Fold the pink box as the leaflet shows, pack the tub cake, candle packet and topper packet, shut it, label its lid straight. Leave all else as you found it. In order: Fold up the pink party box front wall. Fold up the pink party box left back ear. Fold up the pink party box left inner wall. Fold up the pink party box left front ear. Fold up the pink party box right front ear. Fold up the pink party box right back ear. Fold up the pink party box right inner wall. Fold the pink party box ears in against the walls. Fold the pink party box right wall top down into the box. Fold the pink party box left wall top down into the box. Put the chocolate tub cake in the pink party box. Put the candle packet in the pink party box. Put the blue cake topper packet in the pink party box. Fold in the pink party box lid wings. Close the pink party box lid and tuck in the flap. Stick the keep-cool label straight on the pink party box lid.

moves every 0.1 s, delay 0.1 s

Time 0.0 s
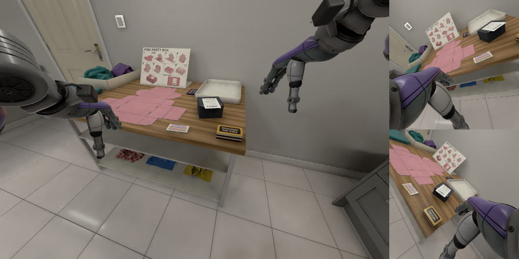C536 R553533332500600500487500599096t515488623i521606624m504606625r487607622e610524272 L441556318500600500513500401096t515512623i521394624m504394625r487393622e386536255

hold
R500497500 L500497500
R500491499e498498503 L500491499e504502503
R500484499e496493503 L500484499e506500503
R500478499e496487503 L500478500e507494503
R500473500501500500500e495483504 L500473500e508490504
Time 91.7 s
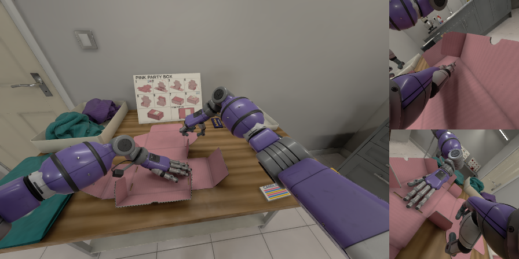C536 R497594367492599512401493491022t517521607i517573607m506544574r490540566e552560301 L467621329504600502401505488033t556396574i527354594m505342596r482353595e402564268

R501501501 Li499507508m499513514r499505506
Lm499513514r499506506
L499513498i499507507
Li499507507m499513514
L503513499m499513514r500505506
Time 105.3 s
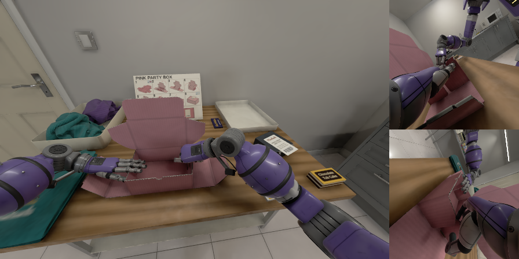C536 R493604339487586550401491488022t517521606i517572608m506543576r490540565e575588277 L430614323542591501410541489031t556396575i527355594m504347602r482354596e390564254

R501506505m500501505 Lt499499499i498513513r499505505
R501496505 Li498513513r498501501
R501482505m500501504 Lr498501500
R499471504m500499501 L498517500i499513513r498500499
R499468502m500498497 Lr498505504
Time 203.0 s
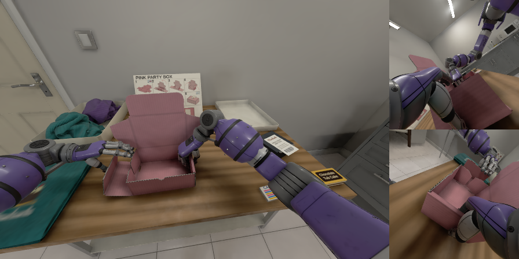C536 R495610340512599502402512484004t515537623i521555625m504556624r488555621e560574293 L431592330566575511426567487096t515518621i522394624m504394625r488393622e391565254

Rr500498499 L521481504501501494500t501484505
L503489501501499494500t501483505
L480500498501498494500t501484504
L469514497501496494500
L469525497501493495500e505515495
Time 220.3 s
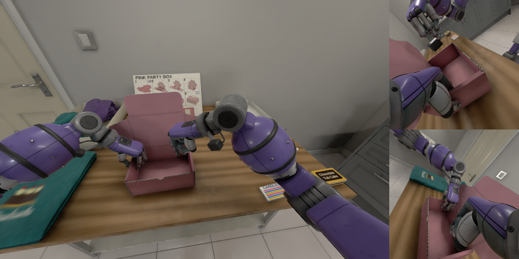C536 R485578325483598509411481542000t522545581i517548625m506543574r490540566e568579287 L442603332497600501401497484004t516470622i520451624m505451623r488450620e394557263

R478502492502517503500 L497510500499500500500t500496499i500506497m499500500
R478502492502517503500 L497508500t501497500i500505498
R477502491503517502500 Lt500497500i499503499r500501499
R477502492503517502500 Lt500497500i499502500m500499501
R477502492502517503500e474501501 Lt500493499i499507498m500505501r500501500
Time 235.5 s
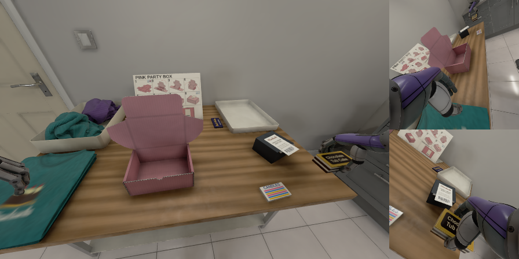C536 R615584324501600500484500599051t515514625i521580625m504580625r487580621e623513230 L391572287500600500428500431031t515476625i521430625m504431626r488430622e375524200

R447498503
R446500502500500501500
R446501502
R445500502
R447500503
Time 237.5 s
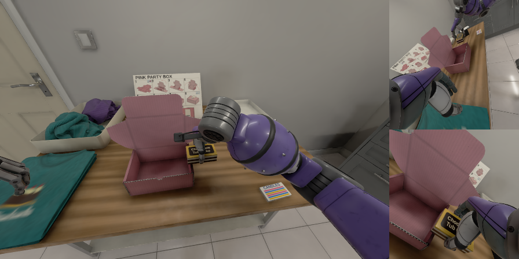C536 R500582329500600500484500599051t515514625i521580625m504580625r487580621e570569293 L391572287500600500428500431031t515476625i521430625m504431626r488430622e375524200

R446499502e451493511 L500500500
R448501502e458484511
R454507501e469479510
R462515501e478480508
R480531501e493495502
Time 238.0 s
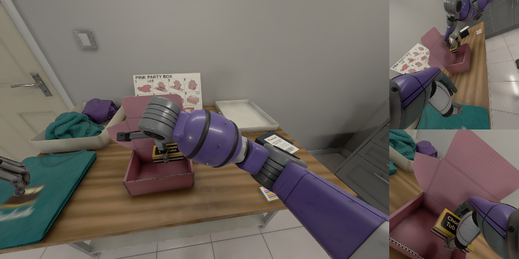C536 R472583331501600500484500599051t515514625i521580625m504580625r487580621e546563300 L391572287500600500428500431031t515476625i521430625m504431626r488430622e375524200

R495545501e505512495
R501548501e507520492
R502542500e506519492
R501531500
R500518500
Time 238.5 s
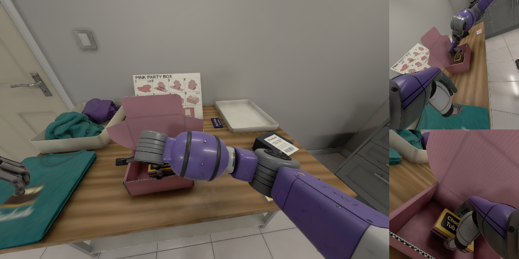C536 R467606331500600500484500599051t515514625i521580625m504580625r487580621e546568297 L391572287500600500428500431031t515476625i521430625m504431626r488430622e375524200

R501509500
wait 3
R500501500t500509499i499495500m500498500r501499500
Rt500499500i500499500m500499500r500499500
Ri500501500m500501500r500501500
Rt500499500i500502500m500502500r500502500
Rt500499500i500502500m500503500r500503500
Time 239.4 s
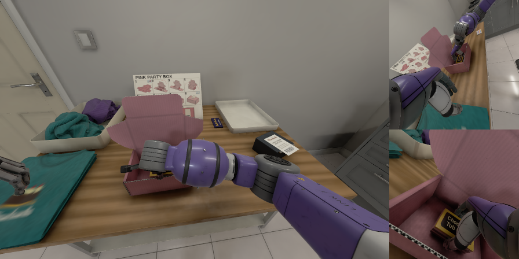C536 R467609331500600500484500599055t516512625i521582626m504582625r487582621e546570297 L391572287500600500428500431031t515476625i521430625m504431626r488430622e375524200

Rt500498500i500503500m500503500r500503500
Rt500492500i500508500m500508500r500508500
Rt500492500
Rr500505500
Rr500502500
hold
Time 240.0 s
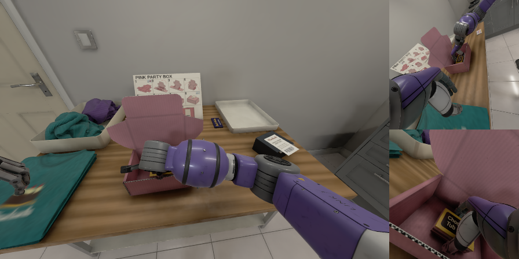C536 R467609331500600500484500599072t516503625i521590626m504590625r487590621e546570297 L391572287500600500428500431031t515476625i521430625m504431626r488430622e375524200

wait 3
R500488500
R500467500
R499452499
R500447500e494471512
R510458498e508467513
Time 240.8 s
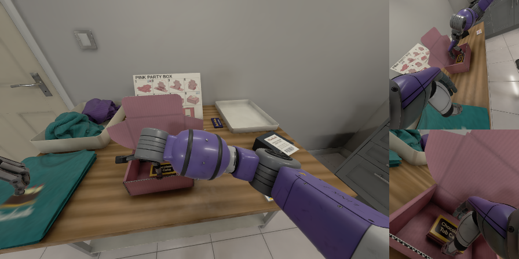C536 R467594331500600500484500599072t516503625i521590626m504590625r487591621e544561300 L391572287500600500428500431031t515476625i521430625m504431626r488430622e375524200

R529478495e528480507
R544492492
R550498491
R551501491499499499500
R551501491e551500486
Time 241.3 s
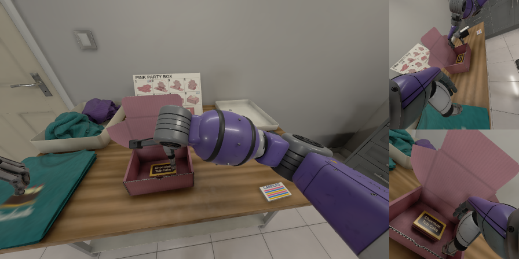C536 R483585328499600501484499599072t516503625i521590626m504590625r487591621e560557301 L391572287500600500428500431031t515476625i521430625m504431626r488430622e375524200

R551501491e552496483
R552501490499499500500
R552501490
R551500491
R550500491
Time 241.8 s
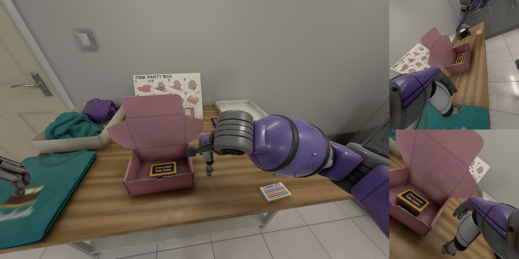C536 R511585322500600500482500598072t516503625i521590626m504590625r487591621e589556290 L391572287500600500428500431031t515476625i521430625m504431626r488430622e375524200

R551500490500499500500
R551500490
R551500491
R550500491
R551500491500499499500
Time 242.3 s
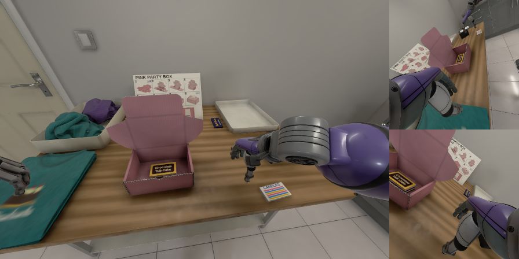C536 R539585317500600501481499598072t516503625i521590626m504590625r487591621e614547266 L391572287500600500428500431031t515476625i521430625m504431626r488430622e375524200

R547507491
R542520492
R534532494
R531539495
R523532496
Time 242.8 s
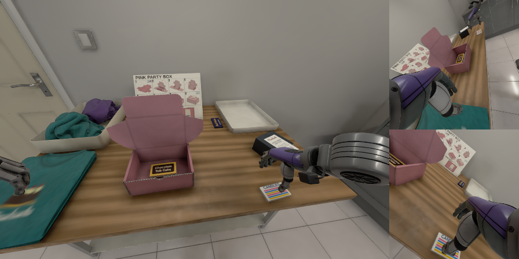C536 R564595312501600500480500598072t516503625i521590626m504590625r487591621e625529239 L391572287500600500428500431031t515476625i521430625m504431626r488430622e375524200

R511516497
hold
hold
hold
R500510501500499500500
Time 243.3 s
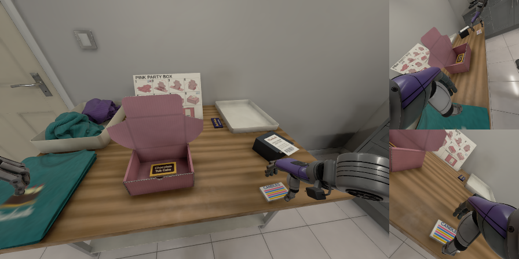C536 R569601311501600500480500598072t516503625i521590626m504590625r487591621e625528237 L391572287500600500428500431031t515476625i521430625m504431626r488430622e375524200

R501520501500498500500
R502524500500498500500
R501522500500498500500
R500513500
R500504500
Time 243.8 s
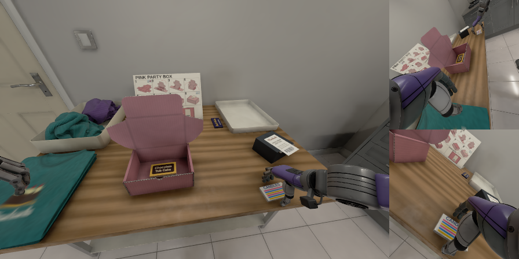C536 R569612312500600500477500597072t516503625i521590626m504590625r487591621e624532240 L391572287500600500428500431031t515476625i521430625m504431626r488430622e375524200

R501500500500500500500
hold
Rt499501500i500498500m500497501r500497500
Rt499507500i500493500m500491501r500491500
Rt500511500i500489500m500488500r500488500
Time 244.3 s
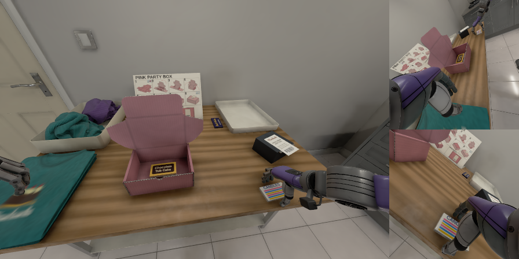C536 R569612312500600501477500597067t515505625i521587626m504588626r487587621e625532240 L391572287500600500428500431031t515476625i521430625m504431626r488430622e375524200

Rt500510500i500489500m500488500r500488500
R500501500t500509500i500489500m500489500r500495500
Rt500509500i500495500m500495500r500495500
Rt500500499i500499500m500499500r500495500
Rt501507499i500496499m500498499r500495500
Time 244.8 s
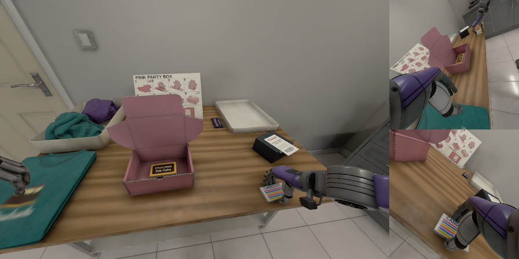C536 R569611312500600500477500597047t515513625i521576626m504576626r487575622e625532240 L391572287500600500428500431031t515476625i521430625m504431626r488430622e375524200

Rt501514498i500493499m500496499r500498500
Rt500517498i500492499m500496499r500498500
Rt500519497i500489498m500493499
Ri500488498
Rr501497499
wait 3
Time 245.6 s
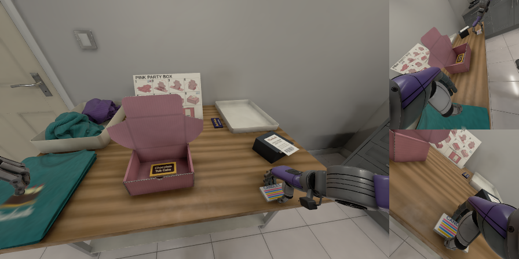C536 R569612312500600501477500597044t516515624i521574625m504574626r488573621e625532240 L391572287500600500428500431031t515476625i521430625m504431626r488430622e375524200

R500498500
R500485500
R499470500
R493462501
R486459503
R480458504t499518497r500498500
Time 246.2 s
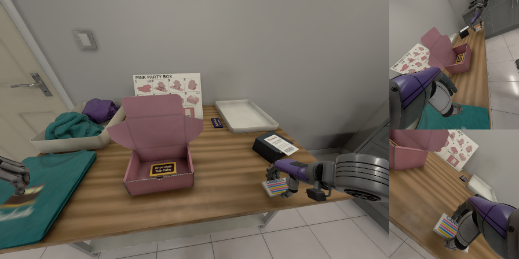C536 R568601312501600501477500597044t516515624i521574625m504574626r488573621e625528238 L391572287500600500428500431031t515476625i521430625m504431626r488430622e375524200

R474459505
R464473506500501500500
R455487508e485539550
R450497510500501500500e478540557
R448499510500501500500
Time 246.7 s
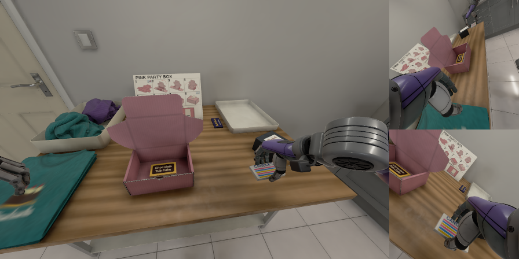C536 R551584315500600500478500598044t515515624i521574625m504574626r488574622e622538251 L391572287500600500428500431031t515476625i521430625m504431626r488430622e375524200

R448500510
R449501509500501500500
R448500510500501500500
R450500509500501500500
R449500509500501500500e449510536
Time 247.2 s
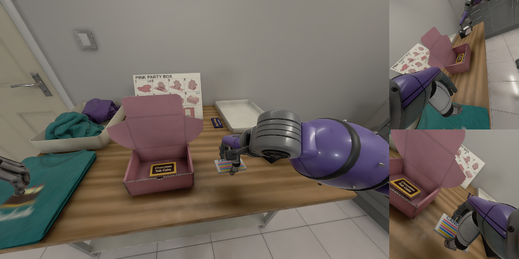C536 R523584320500600500480500598044t515515624i521574625m504574626r488574622e600555281 L391572287500600500428500431031t515476625i521430625m504431626r488430622e375524200

R449500509e449505531
R449500509501501500500e449504526
R449500509e449502521
R448500509500501500500e448499518
R450500510
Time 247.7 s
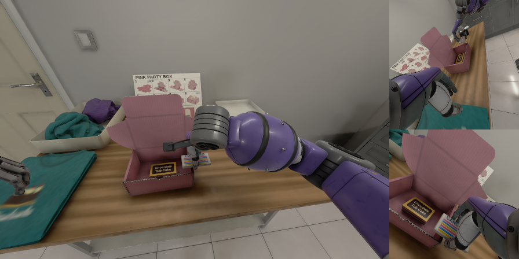C536 R495584326501600500482500598044t515515624i521574625m504574626r488574622e571559297 L391572287500600500428500431031t515476625i521430625m504431626r488430622e375524200

R450500509501501501500
R451502509501501501500e455491507
R462514507e470491504
R477526505e484502499
R489535502e494513496
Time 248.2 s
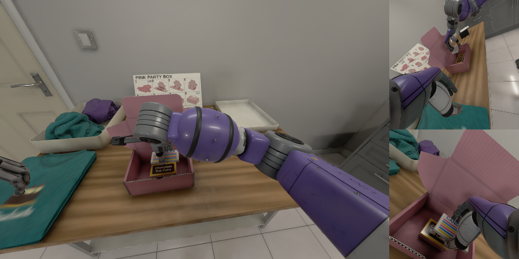C536 R470586330501600500484500599044t515515624i521574625m504574626r488574622e547556302 L391572287500600500428500431031t515476625i521430625m504431626r488430622e376524200

R498537501e502517494
R501529500
R501519500
R500510500
hold
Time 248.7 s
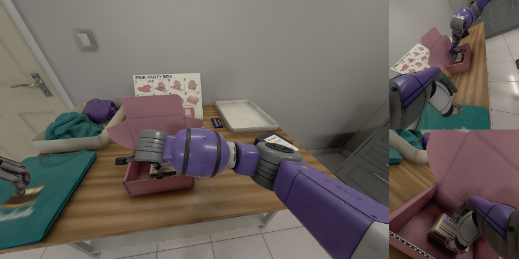C536 R467603331500600500484500599044t515514624i521574625m504574626r488574622e546563300 L391573287500600500428500431031t515476625i521430625m504431626r488430622e375524200

hold
Rt500509499i500495499m500497499r500499500
Rt500501500i500500501m500500501r500501500
Rt500499500i500501500m500501500
Rt500499500i500502500m500502500r500502500
Rt500499500i500502500m500503500r500503500
Rt500498500i500503500m500504500r500503500
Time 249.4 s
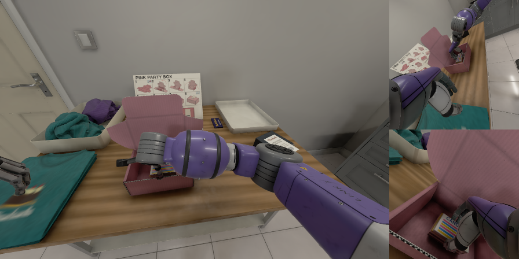C536 R466603331500600500484500599049t515511624i521575626m504574625r488575622e546563300 L391573287500600500428500431031t515476625i521430625m504431626r488430622e375524200

Rt500493500i500510500m500513500r500510500
Rt500489500i500514500m500520500r500514500
Rt500493500m500517500
Rt500498500m500505500
Rt500501500m500498500
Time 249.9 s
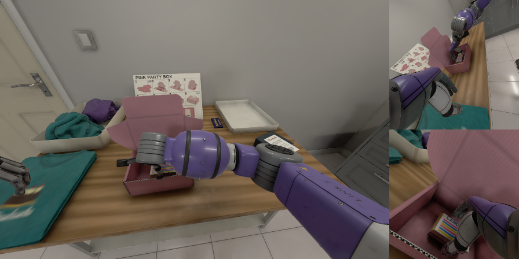C536 R467603331500600500484500599075t515502625i521590626m504594625r487590622e546563300 L391573287500600500428500431031t515476625i521430625m504431626r488430622e375524200

Rm500496500
hold
hold
R500488500
R500467500
R506457500500501500500
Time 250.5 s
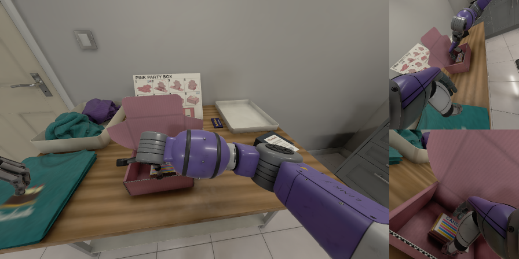C536 R467601331500600500484500599073t515503625i521590626m504590625r487591622e546562300 L391573287500600500428500431031t515476625i521430625m504431626r488430622e375524200

R515463501e511481507
R529476503e525487504
R542490504e539496499
R550498504500501500500e547500494
R553501504e549500490
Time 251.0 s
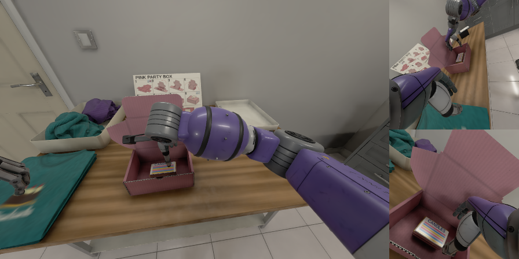C536 R478585332500600500485500599073t515503625i521591626m504590625r488591622e556555302 L391572287500600500428500431031t515476625i521430625m504431626r488430622e375524200

R552500504
R553501505499501499500
R553500505
R551500504500501500500
R544501514500501500500e535492480
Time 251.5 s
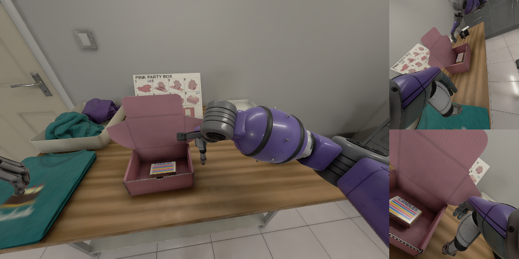C536 R507585334500600500486500599073t515503625i521591626m504590625r488591622e583555294 L391572287500600500428500431031t515476625i521430625m504431626r488430622e375524200

R531501533e517491491
R521501545499501500500
R518502549500502500500
R518501549
R519500548
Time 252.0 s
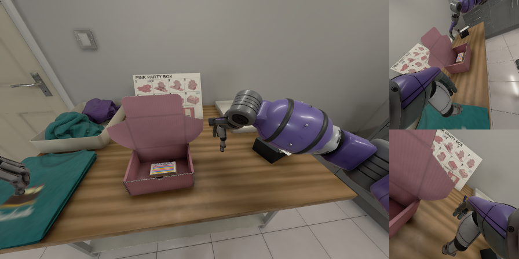C536 R525586352500600499488501599073t515503625i521591626m504590625r488591622e591552289 L391572287500600500428500431031t515476625i521430625m504431626r488430622e375524200

R519501548501501500500
R518502549
R519501550501501500500e479493514
R518501549501501500500e475490515
R514500539
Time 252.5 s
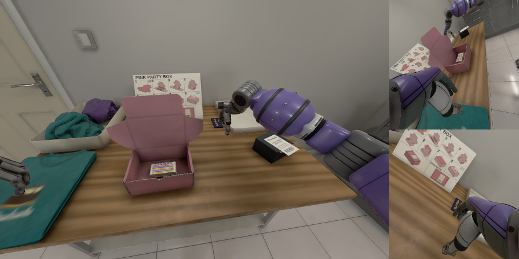C536 R535587378500600499489501599073t515503625i521591626m504590625r488591622e583550295 L391572287500600500428500431031t515476625i521430625m504431626r488430622e375524200

R506501517
R501500503
hold
hold
Rt500499500i500502499m500501500
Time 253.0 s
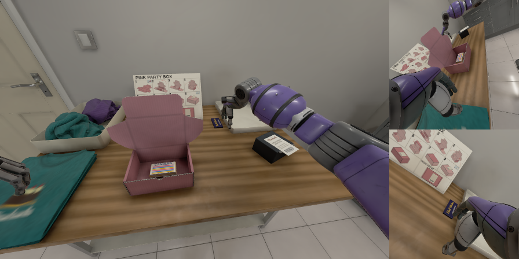C536 R539587388500600500490500599073t515503625i521591626m504590625r488591622e577548298 L391573287500600500428500431031t515476625i521430625m504431626r488430622e375524200

Rt500490499i500513496m500507499r500503499
Rt499476494i500526490m500519495r500514497
Rt500468487i500529487m500529489r500525492
Rt500473484i500525486m500528487r500533485
Rt499485488
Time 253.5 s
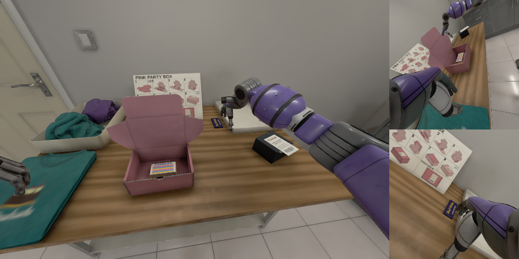C536 R539587388500600500490500600096t514480619i521615617m504610620r487605618e577548298 L391573287500600500428500431031t515476625i521430625m504431626r488430622e375524200

Rt500494493i500507495m500511493r500514491
hold
hold
B504500500
B515501500
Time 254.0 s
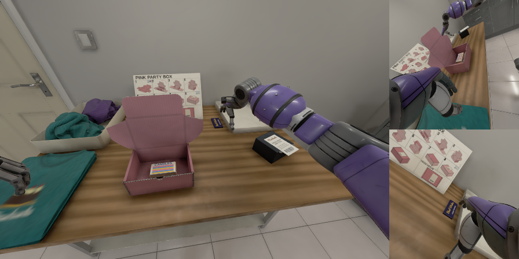C536 R539587388500600500490500600096t515464606i521630607m504630608r487631605e577548299 L391572287500600500428500431031t515476625i521430625m504431626r488430622e375524200

B531501500
R499503504 B544501500
B552501500
B555501500
B551501500
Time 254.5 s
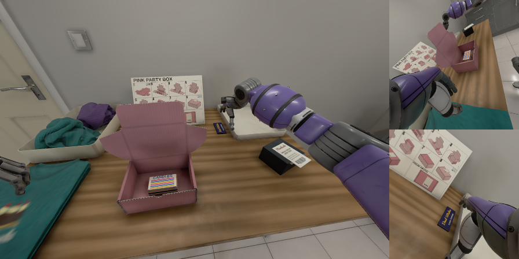C536 R539587388500600500490500600096t515464606i521630607m504630608r487631605e577548301 L391573287500600500428500431031t515476625i521430625m504431626r488430622e375524203

B541501500
B527501500
B511501500
hold
hold
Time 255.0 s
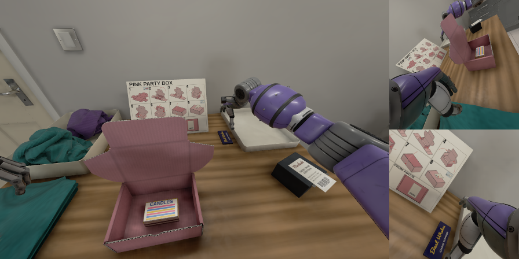C536 R539587388500600500490500600096t515464606i521630607m504630608r487631605e577548297 L391573287500600500428500431031t515476625i521430625m504431626r488430622e376524199

hold
hold
hold
hold
hold
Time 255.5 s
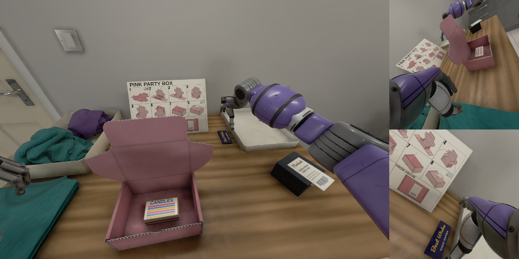C536 R539587388500600500490500600096t515464606i521630607m504630608r487631605e577548298 L391573287500600500428500431031t515476625i521430625m504431626r488430622e375524200

hold
R501516502500499500500t500502502i500497503m500497502r500498502
R501532503500498500500t500507507i500491507m500492507r500492507
R501539503500498500500t500512510i500487510m500488510r500488510
R501536503500498500500i500494505m500493506r500494504
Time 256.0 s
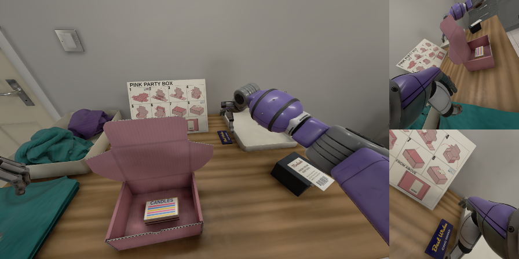C536 R539594389500600500489500599096t515466609i521626611m504627611r487628607e577551298 L391573287500600500428500431031t515476625i521430625m504431626r488430622e375524200

R501530502i500495504m500494504r500495504
R500525501t500498498i500498501r500497502
R500523500t500497498
R500521500t500500499
R500512500t500501501i500499501
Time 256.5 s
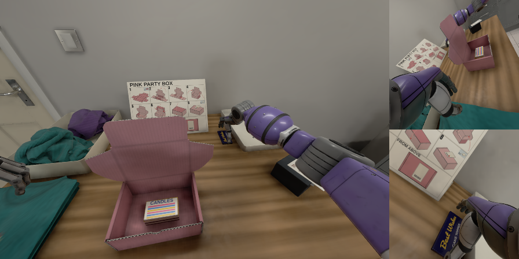C536 R540610390500600500487500599096t515474615i521617617m504617619r487618615e573558297 L391573287500600500428500431031t515476625i521430625m504431626r488430622e375524200

R500504500t500505502i500496502m500498500
R500500500t500502501i499500500m501500500
Ri500501499m500501500
hold
Rt500499500
hold
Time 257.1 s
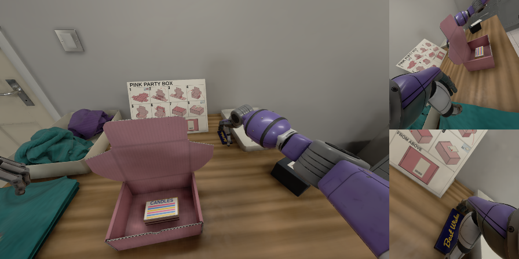C536 R540613390500600500487500599096t515477617i521616617m504617619r487618615e573559297 L391573287500600500428500431031t515476625i521430625m504431626r488430622e375524200

hold
R501500499
hold
R500500500
hold
Rt500505503i500496503m500494504r500495504
Rt500511506i500491506m500488506r500489507
Rt500511506i500489506m500487505r500487506
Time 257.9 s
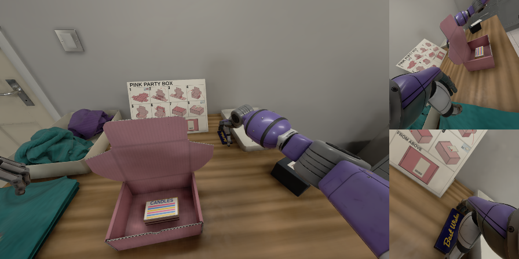C536 R540613389500600500487500599096t515479618i521615619m504614621r488615617e573559297 L391573287500600500428500431031t515476625i521430625m504431626r488430622e375524200

Ri500488505m500489503r500493503
Rt500501500i500499500m500495501
Rt500505502m500501500
Rt500513504i500497501m501500500r500499500
Rt500519505i500492503m500498501r500498501
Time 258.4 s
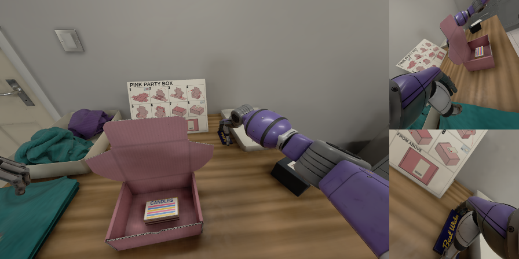C536 R540612390500600501487499599096t515484622i521608623m504607624r487606622e573559297 L391573287500600500428500431031t515476625i521430625m504431626r488430622e375524200

Rt500520504i500490503m500495501r500497501
Rt500519504i499489503m500494501
Rr500496501
hold
Ri500490503
hold
R501499500
R501493500
R501483497
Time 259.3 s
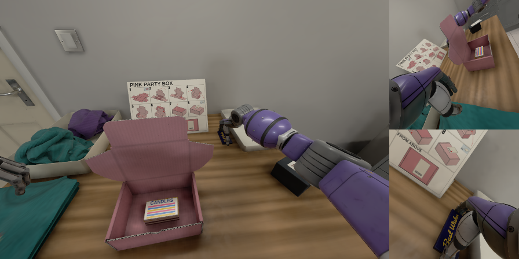C536 R540612390500600500487500599096t515488623i521608623m504607624r487607622e573559297 L391573287500600500428500431031t515476625i521430625m504431626r488430622e375524200

R501473491e517489497
R502469487e520487496
R503467485
R502474489t499517504
R501489495
